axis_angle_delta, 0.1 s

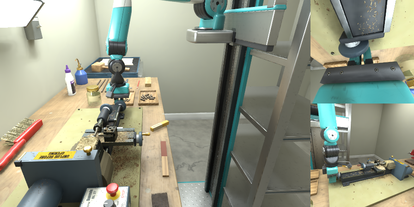R 633 -5 20, 1 0 -100, 100 0 1, 9. Camera 502 785 385, -4 -91 -41, -100 4 0

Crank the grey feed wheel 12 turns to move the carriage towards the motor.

position: -0.8 0.0 0.0; rotation: -0.41 0.83 0.37 0.3; gripper: 0.8
